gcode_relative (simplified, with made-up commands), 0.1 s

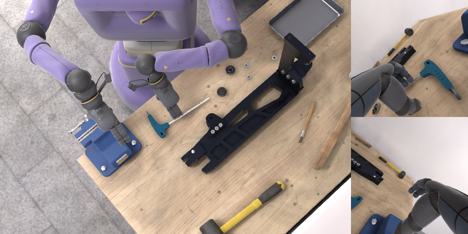R 687 -7 183, 15 11 -98, 80 57 19, 83, tips 17 -11 104, 26 92 107, 7 92 107. L 561 139 43, -3 3 -100, -74 -67 0, 40, tips 17 -12 105, 26 -68 107, 7 -68 107. Camera 1175 323 1672, -33 -9 -94, -4 100 -8

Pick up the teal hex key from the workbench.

T2 G91 G1 X6.4 Y-1.2 Z-0.1 A0.0 B0.0 C0.0 S40.2
